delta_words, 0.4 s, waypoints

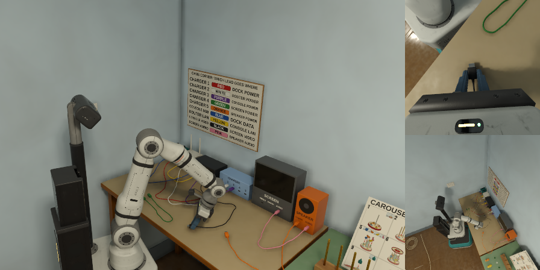R -9 948 1323, -43 90 3, 6 -1 100, 20. Base. Camera 970, 1 36 93, 100 -3 0

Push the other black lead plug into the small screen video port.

R right 49 up 111 away 27 cw 26 close 10 B500500500
